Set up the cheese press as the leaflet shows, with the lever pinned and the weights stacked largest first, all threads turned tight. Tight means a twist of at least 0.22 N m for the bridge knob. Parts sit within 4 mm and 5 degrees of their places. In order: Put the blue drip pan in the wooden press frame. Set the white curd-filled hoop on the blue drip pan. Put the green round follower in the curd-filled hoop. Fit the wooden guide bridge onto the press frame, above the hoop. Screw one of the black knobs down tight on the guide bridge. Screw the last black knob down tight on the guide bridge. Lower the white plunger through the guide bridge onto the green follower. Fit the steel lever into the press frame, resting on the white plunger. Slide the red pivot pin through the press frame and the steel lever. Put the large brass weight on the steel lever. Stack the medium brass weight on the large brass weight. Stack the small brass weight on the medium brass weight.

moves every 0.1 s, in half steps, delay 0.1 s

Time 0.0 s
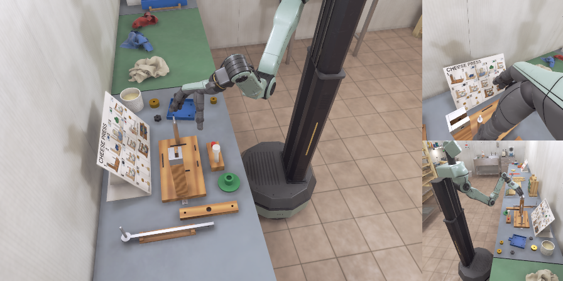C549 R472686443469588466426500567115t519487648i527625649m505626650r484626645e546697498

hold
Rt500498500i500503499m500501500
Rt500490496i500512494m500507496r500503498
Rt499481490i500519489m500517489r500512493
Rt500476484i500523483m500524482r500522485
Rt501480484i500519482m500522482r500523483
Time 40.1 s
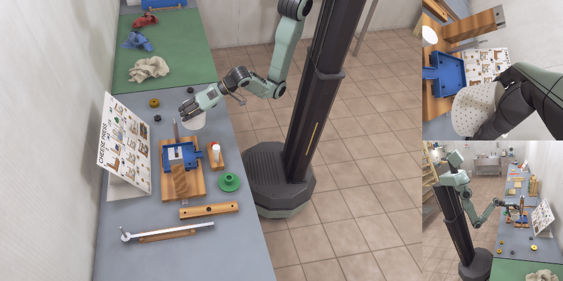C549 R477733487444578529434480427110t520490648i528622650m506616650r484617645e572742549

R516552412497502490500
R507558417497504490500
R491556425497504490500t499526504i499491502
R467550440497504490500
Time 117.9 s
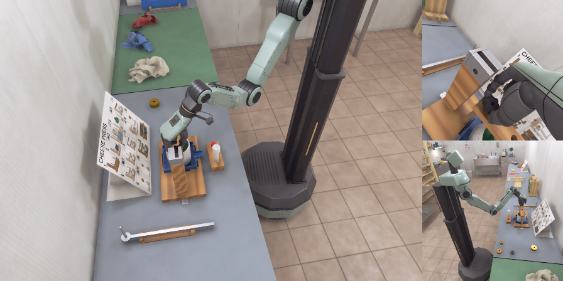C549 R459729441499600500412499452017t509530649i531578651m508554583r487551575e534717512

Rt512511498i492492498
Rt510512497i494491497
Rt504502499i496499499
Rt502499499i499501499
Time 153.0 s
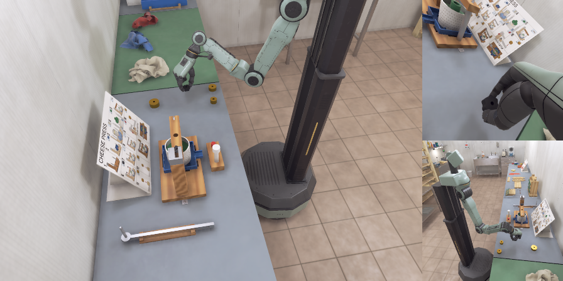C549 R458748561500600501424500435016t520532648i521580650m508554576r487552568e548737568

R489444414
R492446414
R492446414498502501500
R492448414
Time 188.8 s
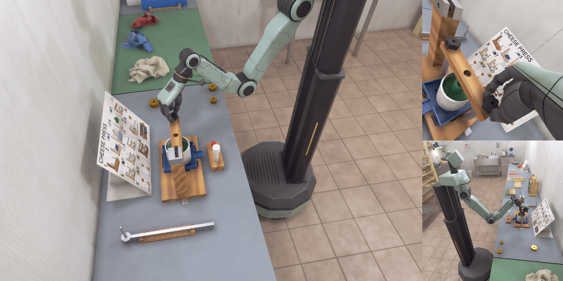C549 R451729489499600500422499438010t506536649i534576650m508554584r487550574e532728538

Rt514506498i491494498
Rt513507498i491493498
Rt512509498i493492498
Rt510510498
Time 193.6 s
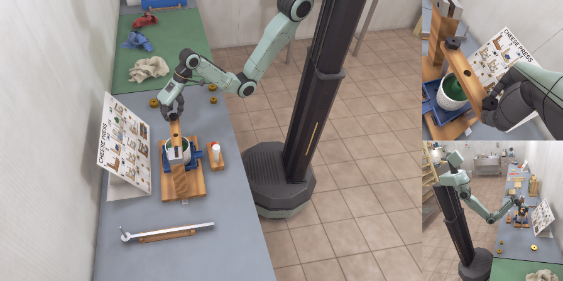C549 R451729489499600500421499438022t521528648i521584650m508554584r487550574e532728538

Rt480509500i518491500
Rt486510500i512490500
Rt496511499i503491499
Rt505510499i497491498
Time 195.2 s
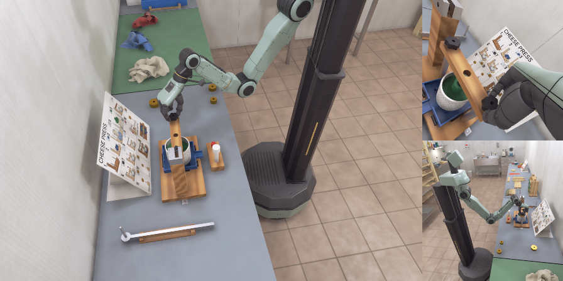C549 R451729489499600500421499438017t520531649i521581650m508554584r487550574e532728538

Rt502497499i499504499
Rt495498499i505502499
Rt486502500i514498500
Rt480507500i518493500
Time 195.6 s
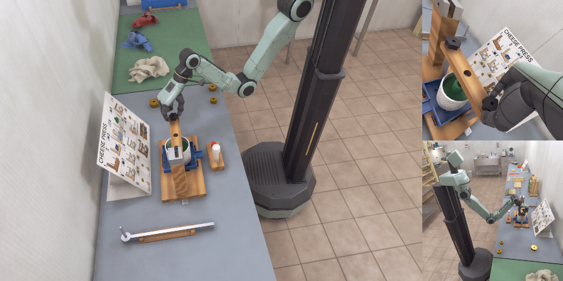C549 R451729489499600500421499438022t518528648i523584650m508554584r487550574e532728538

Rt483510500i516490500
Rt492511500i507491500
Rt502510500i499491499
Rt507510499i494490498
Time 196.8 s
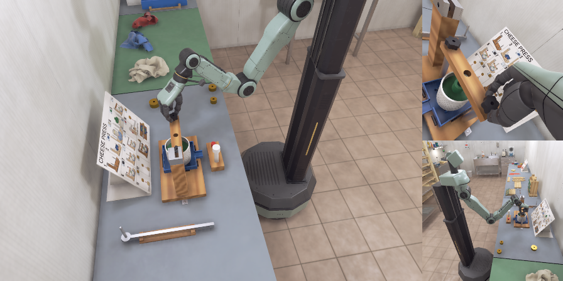C549 R451729489499600500422499438015t513532649i527579650m508554584r487550574e532728538

Rt511510498
Rt506501499i496500499
Rt504498499i499502499
Rt503497499i499503499
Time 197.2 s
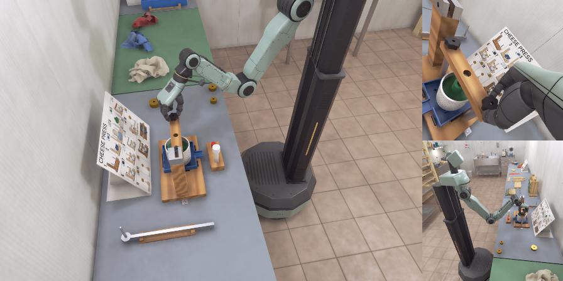C549 R451729489499600500422499438018t520530649i520582650m508554584r487550574e532728538

Rt498498500i502502500
R500500500t489500500i510500500
Rt481505500i517495500
Rt481509500i518491500
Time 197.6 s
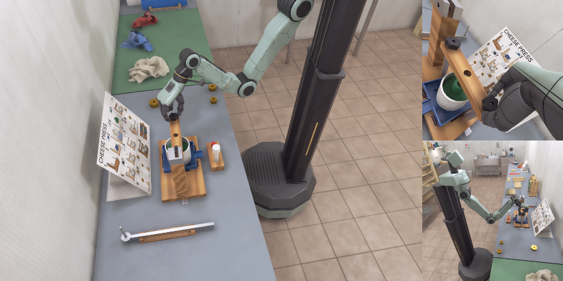C549 R451729489499600500421499438021t514528648i527584650m508554584r487550574e532728538

Rt488510500i510490500
Rt499510499i502491499
Rt506510499i496491498
Rt508510499i494491498
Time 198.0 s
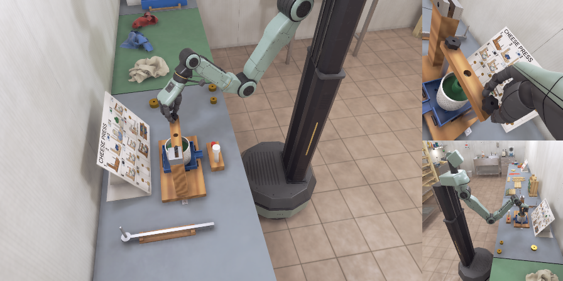C549 R451730489499600500421499438004t501539648i540571649m508554584r487550574e532728538

Rt509506500i495494499
Rt509505500i494495499
Rt510505500i493496498
Rt511505499i492496498
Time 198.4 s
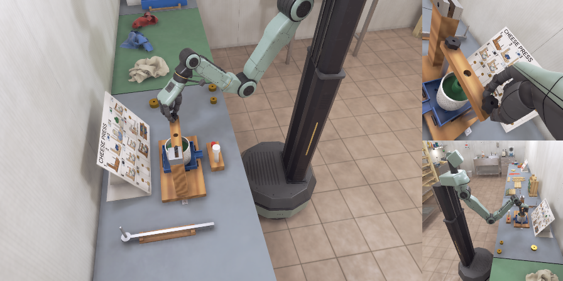C549 R451729489499600500422499438007t503537649i537573650m508554584r487550574e532728538

Rt513505498i491496497
Rt514506498i491495498
Rt514508498i492493498
Rt512509498i493492498
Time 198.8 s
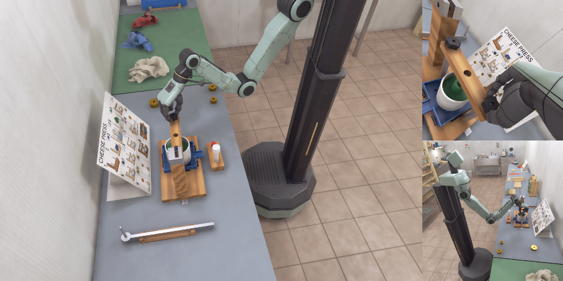C549 R451730489499600500422499438016t515531649i525580651m508554584r487550574e532728538

Rt510510498
Rt505500499i498501499
Rt503497499i500504500
Rt500497499
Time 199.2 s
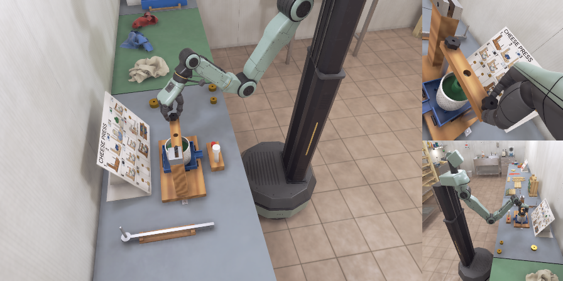C549 R451730489499600500421499438019t521530649i520582650m508554584r487550574e532728538

Rt493499500i507501500
Rt484503500i514497500
Rt480508500i518492500
Rt485510500i514490500
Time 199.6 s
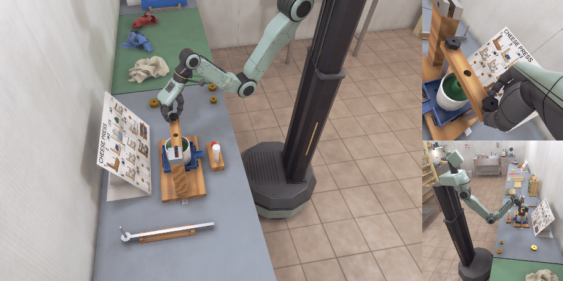C549 R451729489499600500421499438018t506530649i535581651m508554584r487550574e532728538

Rt494511500i505491499
Rt503510499i497491498
Rt508510499i494491498
Rt509507500
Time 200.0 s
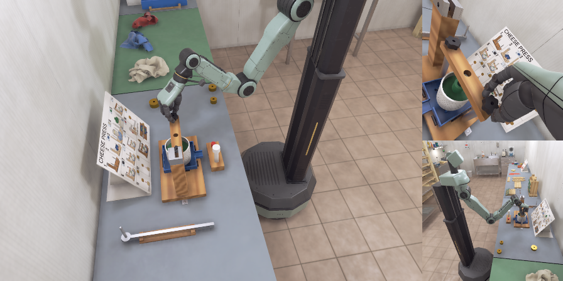C549 R451730489499600500421499438004t501540648i539572650m508554584r487550574e532728538

Rt509505500i495494498
Rt510505500i494495498
Rt511505499i493496498
Rt513505498i492496497
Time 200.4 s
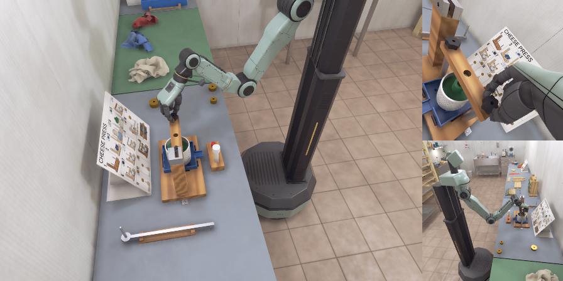C549 R451729489499600500422499438008t504537649i536574650m508554584r487550574e532728538

Rt514505498i491495497
Rt514507498i491494498
Rt513508498i492493498
Rt511510498
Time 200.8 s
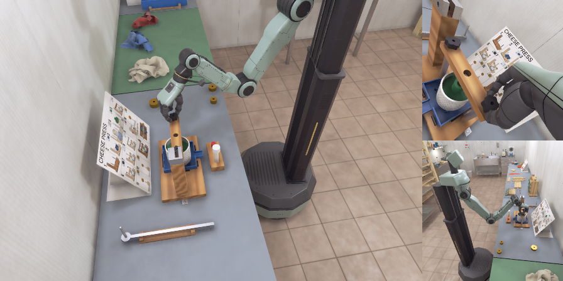C549 R451730489499600500422499438016t515531649i525580650m508554584r487550574e532728538

Rt506501500i496500500
Rt504498499i498503500
Rt503497499i499504500
Rt496498499i503502499
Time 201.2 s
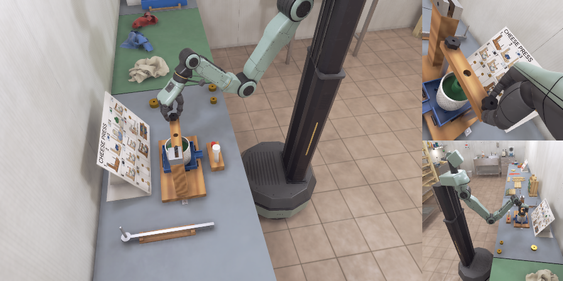C549 R451729489499600500422499438020t522529649i520583650m508554584r487550574e532728538

Rt487501500i512499500
Rt481506500i518494500
Rt482510500i517491500
Rt490511500i509490500
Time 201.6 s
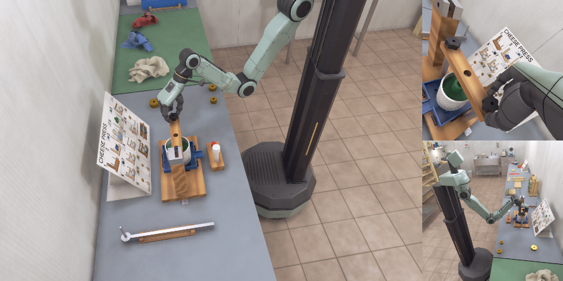C549 R451729489499600500421499438017t506530649i536580650m508554584r487550574e532728538

Rt500510500i500491499
Rt506510499i494490498
Rt508510499i494491498
Rt509506500i495494498
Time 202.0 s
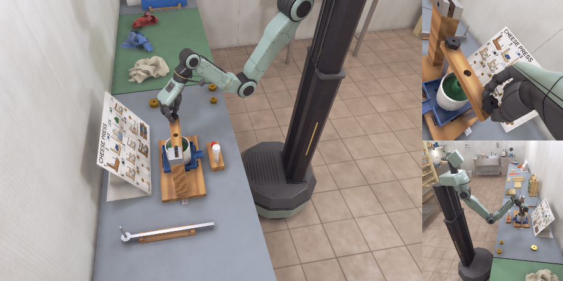C549 R451729489499600500421499438004t501540648i539572650m508554584r487550574e532728538

Rt510505500i495495498
Rt511504500i493496498
Rt512504499i492496498
Rt514505498i491496497
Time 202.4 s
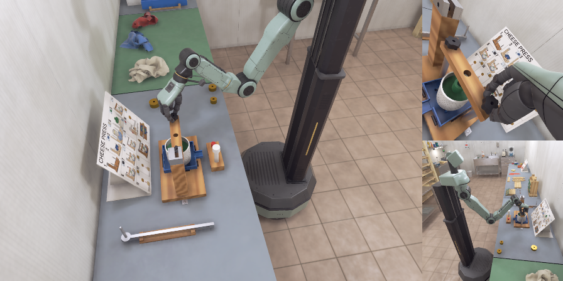C549 R451729489499600500422499438009t505536649i535575650m508554584r487550574e532728538

Rt514506497i491494497
Rt513508498i491493498
Rt512509498
Ri497491498
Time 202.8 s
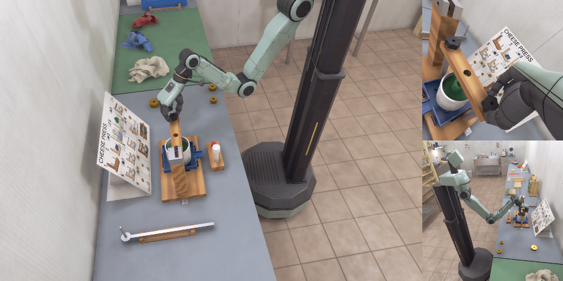C549 R451730489499600500422499438017t517531649i523580650m508554584r487550574e532728538

Rt504499500i498501500
Rt503497500i499504500
R502500499t500497499i501504499
Rt491499499i508501499
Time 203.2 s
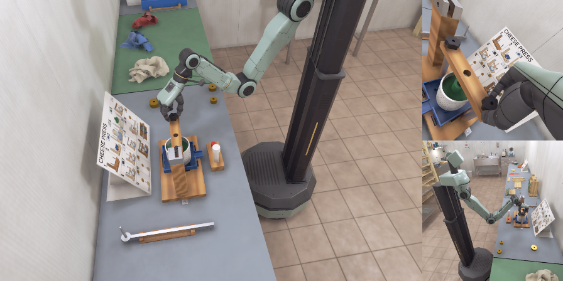C549 R451729489499600500422499438020t522529649i520583650m508554584r487550574e532728538

Rt483504500i516496500
Rt480509500i518491500
Rt486510500i512490500
Rt496511499i503491499
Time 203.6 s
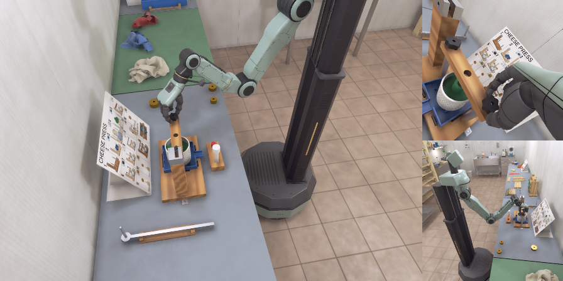C549 R451730489499600500421499438013t502533649i539578650m508554584r487550574e532728538

Rt505510500i496491499
Rt508510499i494491498
Rt509507500i495494499
Rt509505500i495495498
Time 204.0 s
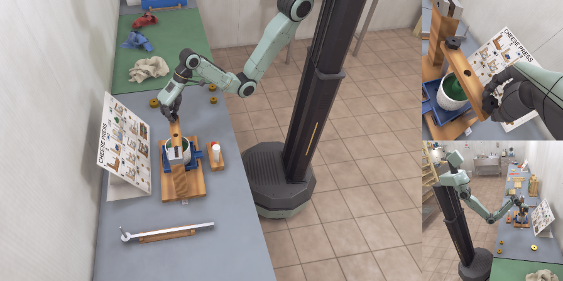C549 R451730489499600500421499438004t501539648i539572650m508554584r487550574e532728538

Rt510505500i494495498
Rt512505499i493496498
Rt513505498i491496497
Rt515505498i491495497
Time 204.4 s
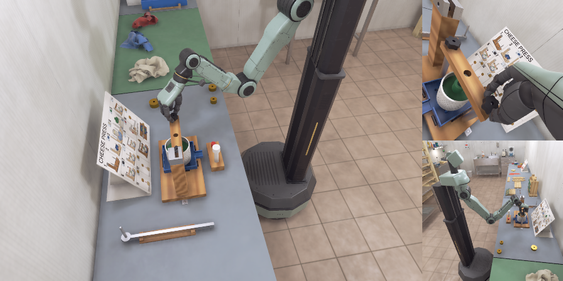C549 R451730489499600500422499438010t506536649i534576650m508554584r487550574e532728538

Rt515507498i491494498
Rt514509498i493493498
Rt512510498i495492498
Rt508508498i498493498
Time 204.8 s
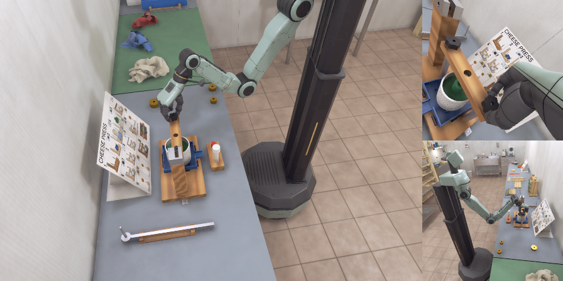C549 R451730489499600500422499438016t515531649i523580650m508554584r487550574e532728538

Rt507503499i499498499
Rt506497500i498504500
Rt505497500i498504500
hold
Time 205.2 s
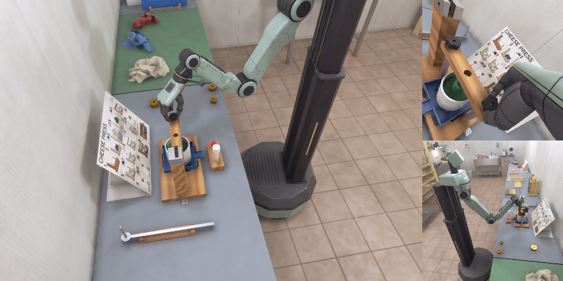C549 R451730489499600500422499438021t521528649i520583650m508554584r487550574e532728538

Rt500499500i500501500
Rt499499500i501501500
Rt499500500i500501500
Ri499500500m500500501r500500501
Rt498500500i499500500m500500503r500498505
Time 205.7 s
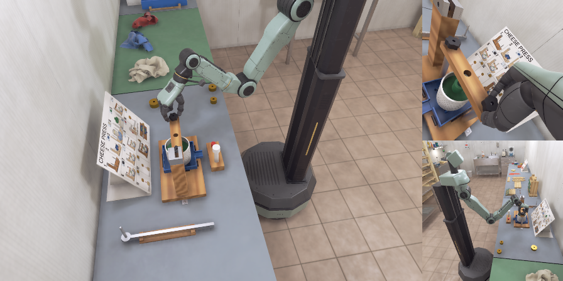C549 R451730489499600500421499438023t521527648i520585650m508554585r487550575e532728538

hold
Rt499501500i500497500m500499504
Rt500504500i501495500r500500501
Rt500504500i501494500
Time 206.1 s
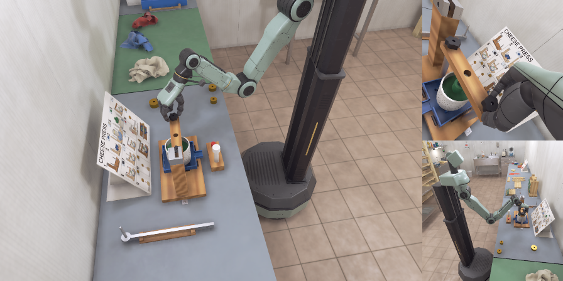C549 R451730489499600500421499438020t520529648i520583650m508552589r487548579e532728538

Rt500504500i501494500
Rt500505499i500493498
Rt501515496i502484495m500500497r500500497
Rt502524493i504475492m500500496r500500496
Rt502525493i504475492
R501498502500502500500t503526492i504474491m500500496r500500497
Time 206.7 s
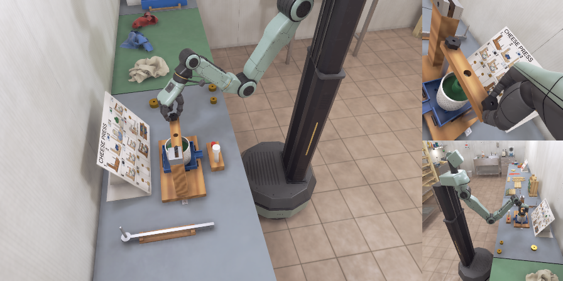C549 R451730489499600500421499438016t519531648i521580650m508552586r487548576e532728538

R501498502500506500500m500500496r500500497
R500498500500512500500m500500496r500500497
R500498500500520500500m500500496r500501497
R501498502500526500500m500500496r500501497
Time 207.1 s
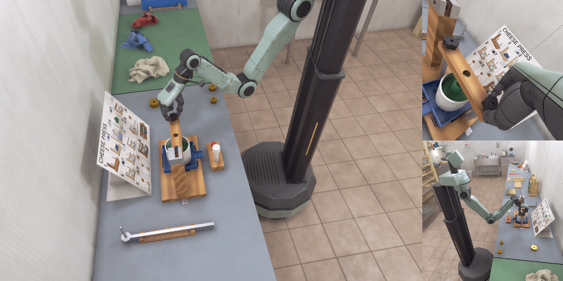C549 R451730489499600500418500443016t518531648i520580650m508553581r487549573e533728538

R500498503500528500500
R500498503500528500500t507525493m500501497r500501497
R500498503500530500500
R500498503500530500500
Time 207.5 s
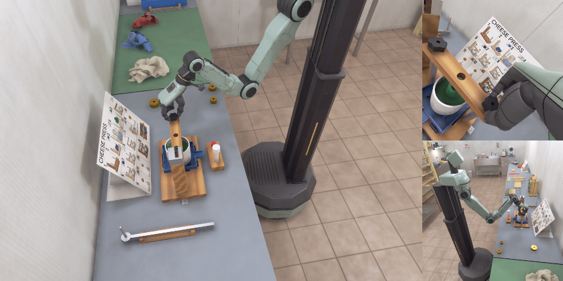C549 R451730489500600500407500464016t516531648i521580650m508553576r487550568e535728535

R500498503500528500500t509526493i504475492r500502499
R500498503503528500500
R500498503503530500500
R501500502500528500500
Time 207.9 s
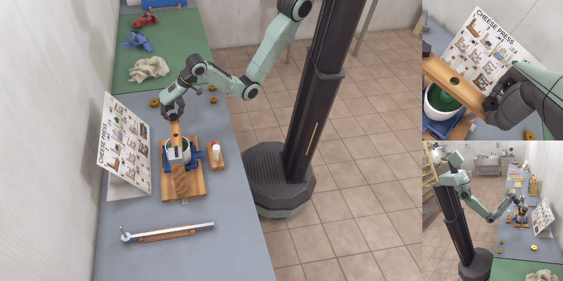C549 R451730489500600500402500481016t514531648i522579650m508554576r487552567e536728533

R500500503500524500500t512527492
R501498504500518500500
Rt514527492
hold
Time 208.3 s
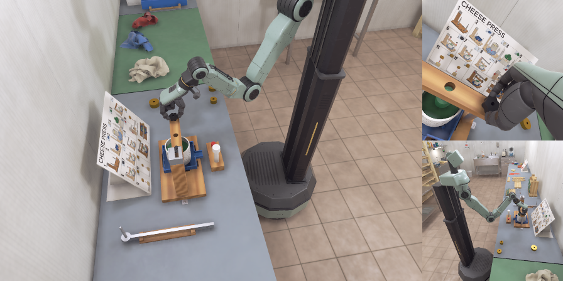C549 R451730489499600500400499495016t513531648i523579650m508554576r487552567e537728531

Rt515527492
hold
Rt516527492i501475492
hold
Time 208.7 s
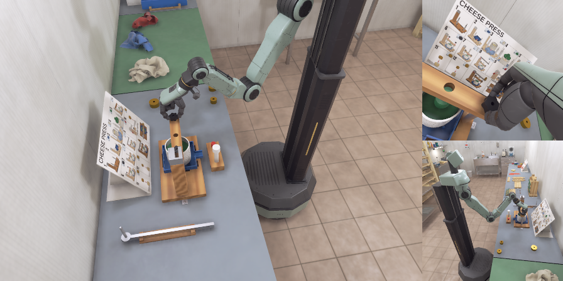C549 R451730489499600500400499495016t514531648i523579650m508554576r487552567e537728531

hold
Rt516527492i502476492
hold
hold
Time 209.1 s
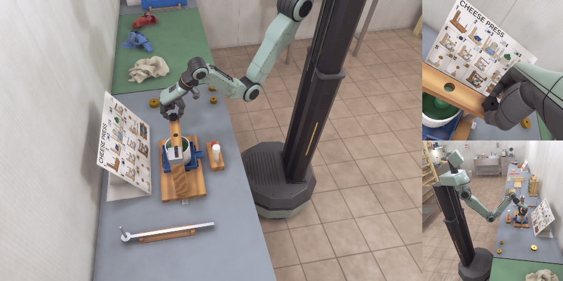C549 R451730489499600500400499494016t516531648i520580650m508554576r487552567e537728531

R501498502500500500500
Rt516528491
hold
hold
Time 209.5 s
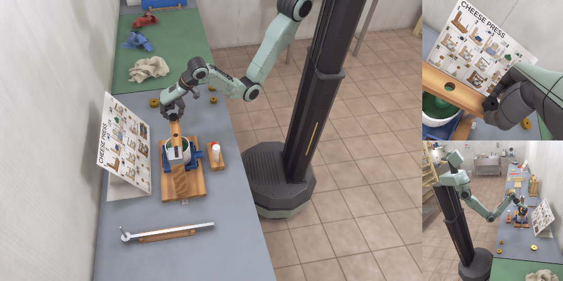C549 R451730489499600500400499493016t516531648i520580650m508554576r487552567e537728531

R500500500500500500500
hold
Rt516528491
hold
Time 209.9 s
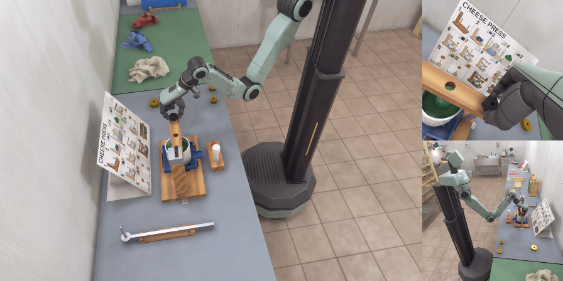C549 R451730489499600500400499491016t517531648i520580650m508554576r487552567e536728532

Rt513525493i503479494
Rt507511498i501490498
Rt500499500i499500500
Ri499500500
Ri500501500
R501500502t502500500
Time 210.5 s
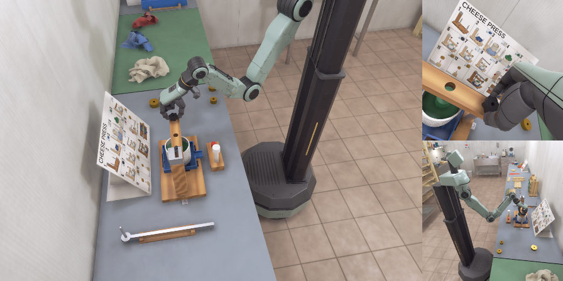C549 R451730489499600500400499492020t515529648i520582650m508554576r487552567e536728531

Rt502499500i500502500
Rt502495500i499505499m500500502r500499502
Rt503491500i499509499m500499507r500498506
Rt502494500m500500507r500499506
Ri500504500m500500507r500499507
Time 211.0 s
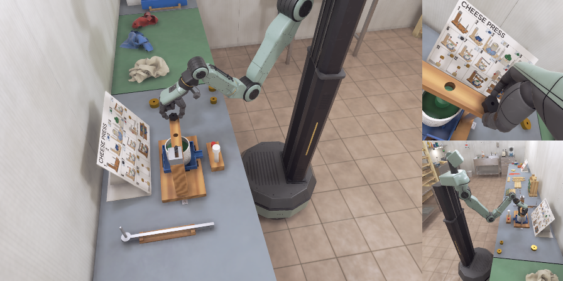C549 R451730489499600500400499493030t518522648i519589650m508553581r487550572e536728531

Rm500500506r500499506
Rm500499505r500498505
Ri500499500
hold
